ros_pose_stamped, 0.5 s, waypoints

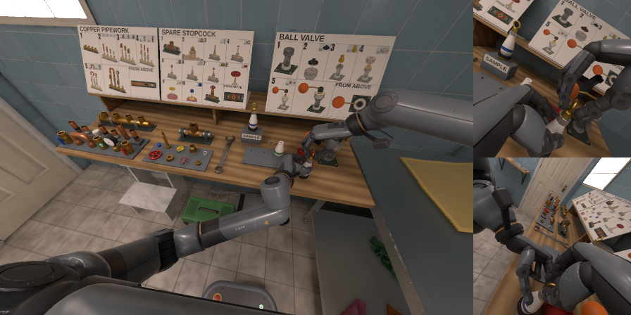R 539 -197 131, 0 7 -100, 32 95 7, 11, tips 17 32 124, 25 59 125, 6 60 125, -13 40 67. L 544 -193 71, 36 -85 -38, -92 -39 0, 21, tips 17 -27 124, 25 -63 125, 6 -65 124, -14 -43 57. Camera 129 11 516, 68 9 -73, 13 -99 0
right_pose: {position: {x: 0.5389, y: -0.1966, z: 0.1308}, orientation: {x: -0.161, y: -0.986, z: -0.035, w: 0.003}}
right_gripper: {position: 0.0114}
right_thumb: {thumb_x: 0.0173, thumb_y: 0.0317, thumb_z: 0.1238}
right_index: {index_x: 0.0246, index_y: 0.0593, index_z: 0.1251}
right_middle: {middle_x: 0.0056, middle_y: 0.0600, middle_z: 0.1250}
right_ring: {ring_x: -0.0131, ring_y: 0.0404, ring_z: 0.0669}
left_pose: {position: {x: 0.5435, y: -0.1931, z: 0.0709}, orientation: {x: 0.694, y: -0.459, z: 0.462, w: 0.306}}
left_gripper: {position: 0.0209}
left_thumb: {thumb_x: 0.0169, thumb_y: -0.0267, thumb_z: 0.1235}
left_index: {index_x: 0.0249, index_y: -0.0627, index_z: 0.1246}
left_middle: {middle_x: 0.0056, middle_y: -0.0654, middle_z: 0.1242}
left_ring: {ring_x: -0.0136, ring_y: -0.0430, ring_z: 0.0567}

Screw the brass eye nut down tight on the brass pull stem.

right_pose: {position: {x: 0.5393, y: -0.1973, z: 0.1304}, orientation: {x: -0.182, y: -0.983, z: -0.033, w: 0.002}}
right_gripper: {position: 0.0000}
right_thumb: {thumb_x: 0.0171, thumb_y: 0.0408, thumb_z: 0.1220}
right_index: {index_x: 0.0241, index_y: 0.0509, index_z: 0.1239}
right_middle: {middle_x: 0.0056, middle_y: 0.0525, middle_z: 0.1236}
right_ring: {ring_x: -0.0132, ring_y: 0.0403, ring_z: 0.0666}
left_pose: {position: {x: 0.5444, y: -0.1933, z: 0.0672}, orientation: {x: 0.696, y: -0.459, z: 0.460, w: 0.306}}
left_gripper: {position: 0.0063}
left_thumb: {thumb_x: 0.0192, thumb_y: -0.0546, thumb_z: 0.1144}
left_index: {index_x: 0.0239, index_y: -0.0468, index_z: 0.1191}
left_middle: {middle_x: 0.0056, middle_y: -0.0523, middle_z: 0.1182}
left_ring: {ring_x: -0.0135, ring_y: -0.0431, ring_z: 0.0567}
